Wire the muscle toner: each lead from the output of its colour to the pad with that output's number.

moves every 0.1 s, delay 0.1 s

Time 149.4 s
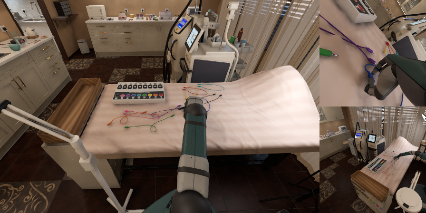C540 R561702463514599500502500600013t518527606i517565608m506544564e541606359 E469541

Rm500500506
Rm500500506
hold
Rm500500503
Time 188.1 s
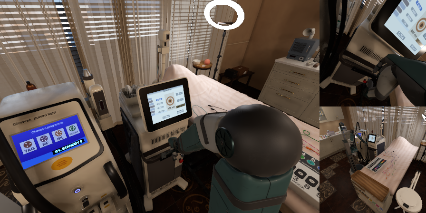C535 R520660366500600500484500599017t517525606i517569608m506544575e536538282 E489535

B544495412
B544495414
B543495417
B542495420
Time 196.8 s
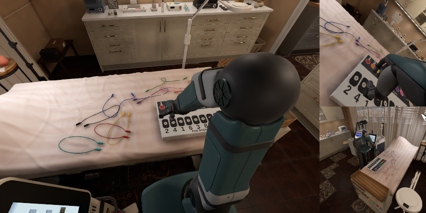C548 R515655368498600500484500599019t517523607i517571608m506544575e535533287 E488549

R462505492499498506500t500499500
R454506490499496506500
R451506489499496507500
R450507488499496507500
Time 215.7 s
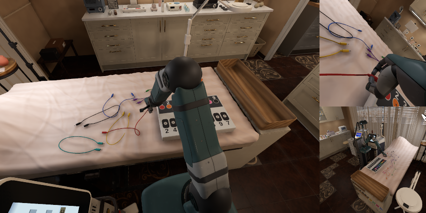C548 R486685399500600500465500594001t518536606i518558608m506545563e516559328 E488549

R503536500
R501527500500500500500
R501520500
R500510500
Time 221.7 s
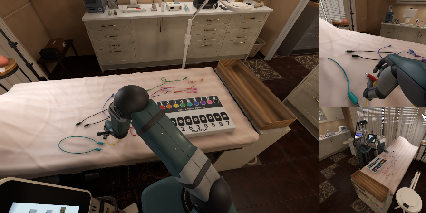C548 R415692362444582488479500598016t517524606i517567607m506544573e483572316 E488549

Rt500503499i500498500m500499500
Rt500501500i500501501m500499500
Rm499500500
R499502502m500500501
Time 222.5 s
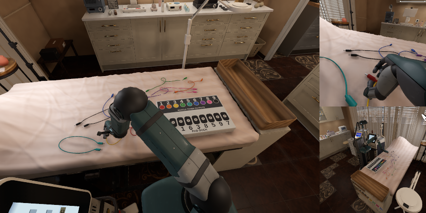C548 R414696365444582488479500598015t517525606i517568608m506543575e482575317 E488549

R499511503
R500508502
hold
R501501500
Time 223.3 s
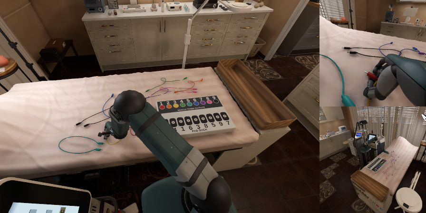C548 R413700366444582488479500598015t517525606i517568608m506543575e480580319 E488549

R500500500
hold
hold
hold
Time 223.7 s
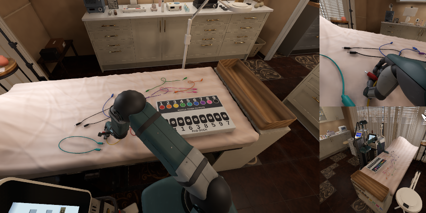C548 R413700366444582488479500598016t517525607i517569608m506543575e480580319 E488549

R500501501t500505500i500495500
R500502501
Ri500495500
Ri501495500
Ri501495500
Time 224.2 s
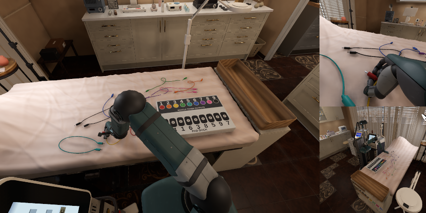C548 R413700366444582488479500598010t518528607i518564608m506543575e480580320 E488549

Rt499498499i501495500
Ri500495500
Ri500495500
Ri500495500
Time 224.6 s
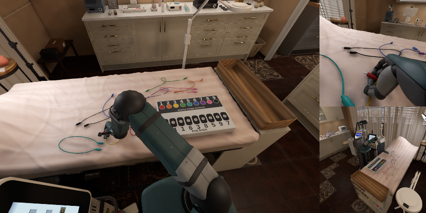C548 R413700366444582488479500598008t518528606i519559608m506543575e480580319 E488549

Ri500495500
Ri500495500
Ri501495500
Ri500499500
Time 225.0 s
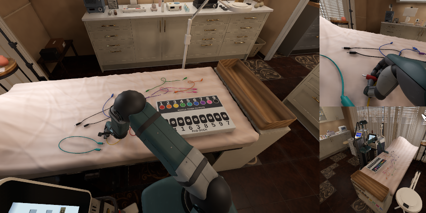C548 R413700366444582488479500598006t518527606i519553608m506543575e480580319 E488549

Rt500504500i501497498m500500498
Rt500508498i501494496m500500497
Rt500510497i501492495m500500497
Rt500509497i502491495m500500497
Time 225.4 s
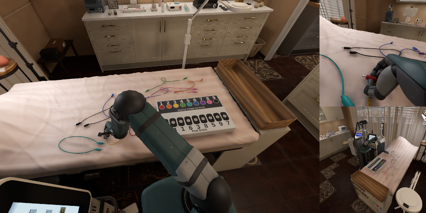C548 R413700366444582488479500598003t518529606i519552608m507543573e480580320 E488549

R500501500t500508496i501489494m500500497
Rt500508495m500500497
Ri502488493m500500497
hold
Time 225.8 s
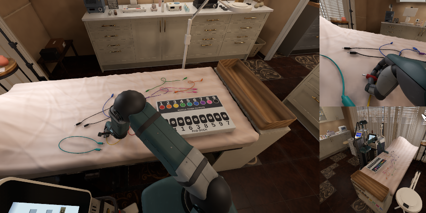C548 R413700366444582488479500598001t519533607i519554609m507543569e480580319 E488549

Rm500500497
hold
Rm500500497
hold
Rt500509494i502486491m500501498
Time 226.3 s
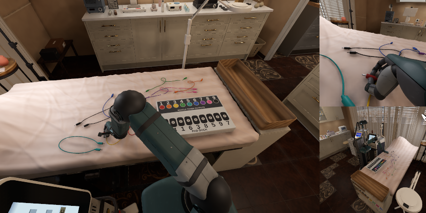C548 R413700366444582488479500598001t519533607i520554609m507543565e480580319 E488549

R500501499501496495500t501517489i504480484
R500500499503492490500t501521486i505476480
R501501499504489487500m500501499
R500501500504489487500t501521485
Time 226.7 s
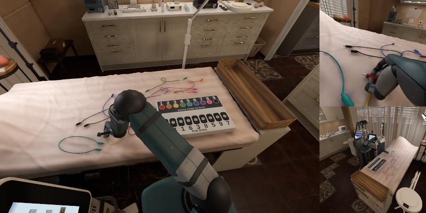C548 R413700366451586487474499596001t519533607i519554609m507544564e481579319 E488549

R500501500504488488500t501519487i505478482
R500501500504488489500t501521485i506476480
R500501500505488489500t501521486
R499501500505487490500
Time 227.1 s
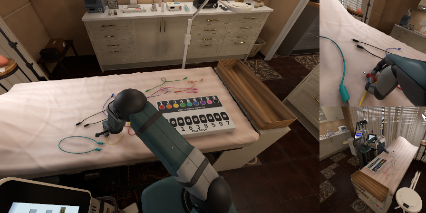C548 R414700366469594486457500590000t520534607i519554609m507545563e481577318 E488549

R499501499506487491500
R500500499506487492500
R501494499503492494500
R501485499501497497500
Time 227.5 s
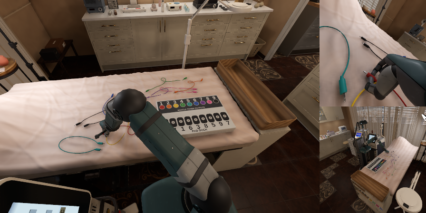C548 R414700366485598490441499581000t520534607i519554609m507545563e481577318 E488549

R500473500501498499500t500519487i505477481
R501465500501498499500t500515490i505480485m500500499
R504458501501498499500t499511493i504483489m500501498
R510454503501498498500t499508495i503486491
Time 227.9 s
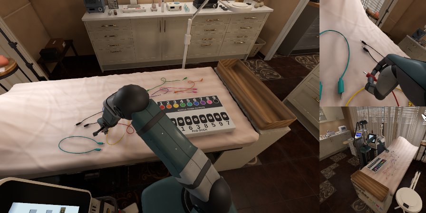C548 R415688366488599491437500578000t520534607i519554609m507545562e486566314 E488549

R518455506502499498500m500500499
R525458509502501498500t499510493i503484489m500499501
R530461511501502497500t499512492i504482487
R532463511501502497500t500515490i505481485
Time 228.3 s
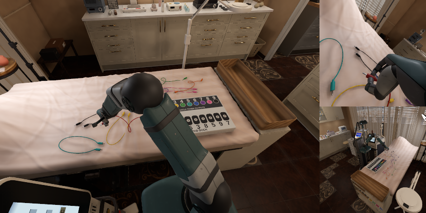C548 R424669369491599494437499578001t519533607i519554610m507545562e497554309 E488549

R533464511502502497500t500517489i504479483
R534464512502502497500t501519487i506477481
R534464512501503497500t501521485i506476479
R534464512501503498500
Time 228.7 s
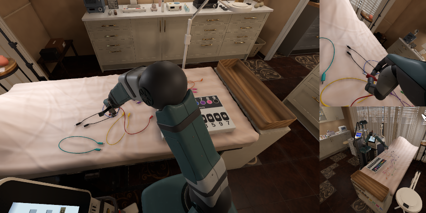C548 R436655373494600496439499579001t519533607i519554609m507545562e506546305 E488549

R534465513501503498500
R534464513501503498500
R532462513501503498500
R530460513501503498500
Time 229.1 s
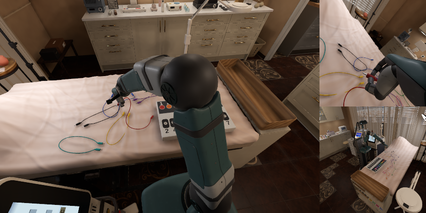C548 R451639378497600498443500582001t519534607i519554610m507545562e516540298 E488549

R528459513501503498500
R525457514501504498500t501519486i506476480
R521456514500504499500
R518454514500504499500t500516489i505479483
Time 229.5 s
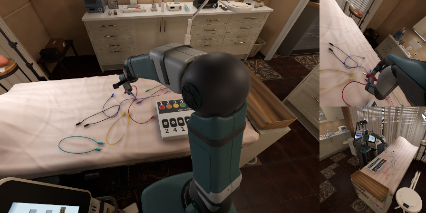C548 R463619385499600500448499586001t519534607i519554610m507545562e525535290 E488549

R517454514500504499500t499512492i504482487m500501499
R515454514500504500500t499508494i503485490
R515455514500504500500
R513457512500503500500m500500501
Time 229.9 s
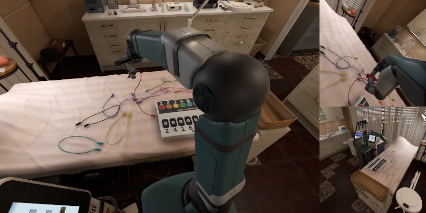C548 R469601390500600500453500588001t519534607i519554610m507546561e528535289 E488549

R509459508
R504462503
R501465501500500500500t499510494i503484489
R500468500t500512492i504482487
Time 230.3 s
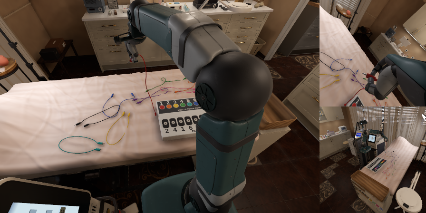C548 R473581393500600500456500590001t519533607i519554610m507546562e528535289 E488549

R500469500t500515491i504480485
R500470500t501517489i505479483
R501472500t501519487i506477481
R501475500t501521485i506476478
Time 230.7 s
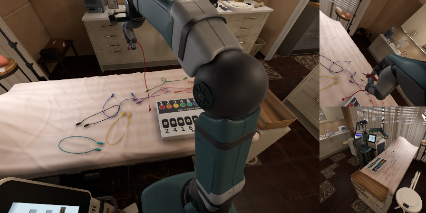C548 R473569393500600500456500590001t519533607i519553610m507546562e528535290 E488549

R500484501i506476479
hold
R500500500
hold
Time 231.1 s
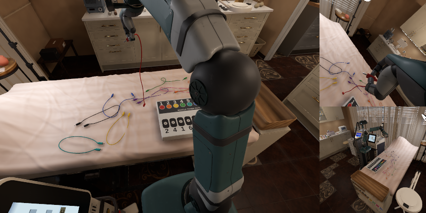C548 R473562393500600500456500590001t519534607i519553610m507546562e527536292 E488549

hold
hold
hold
hold
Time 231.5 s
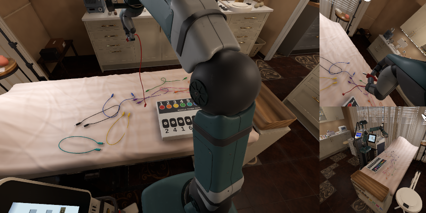C548 R473562393500600500456500590001t519534607i519554610m507546562e527536292 E488549

R494497503501499500500
R487494507502498501500
R479493511504497502500
R473492513505497503500t501519487i506477480
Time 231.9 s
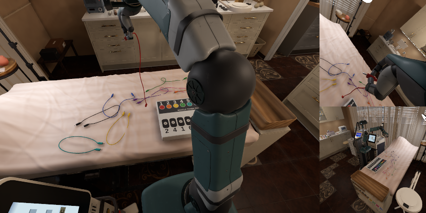C548 R470561394499600501454498589001t519534607i519554610m507546562e525536294 E488549

R470493513506496504500t500515490i505480484m500500499
R468496514507496504500t500511492i504483487m500500498
R467497515507496504500t499508494i503485490m500500499
R467498515507496504500t500511493i504483488
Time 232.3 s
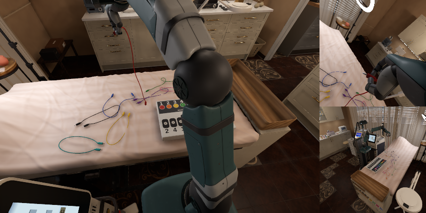C548 R458558400494599510450489586001t519534607i519554610m507546561e520539300 E488549

R467500514507497504500t500513491i504481486m500500501
R467500514506497505500t501516490i505480484
R467500514507497505500t501518488i506478482
R467501515507497505500t501520486i506476479m500499501
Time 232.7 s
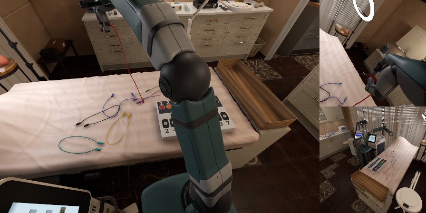C548 R443558407488598518447478582001t519533607i519553610m507546562e514544307 E488549

R468500514506497504500t501521485
R471499513506497504500
R477499510505498503500t501519487i506477481
R486499505503499503500t501518488i506478481
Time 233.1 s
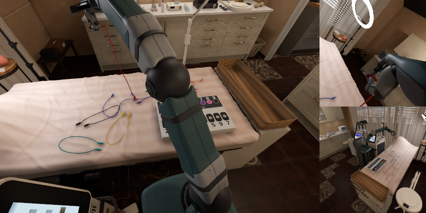C548 R429558414481595527445467577000t519534607i519553610m507545562e506551313 E488549

R494499502t500514491i505480485m500501499
Rt500510493i504484488
Rt499508494i503485489
R500500500
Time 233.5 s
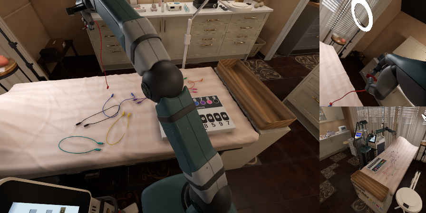C548 R425558415478593529445464575001t519533607i519553610m507545562e504554315 E488549

hold
hold
hold
hold
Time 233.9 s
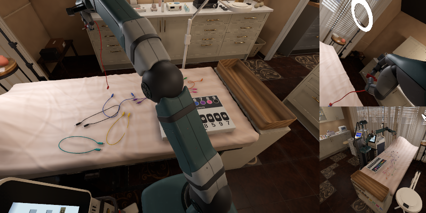C548 R425558415478593529445464575001t519533607i519553610m507546561e504554315 E488549

hold
Rm500499501
hold
hold
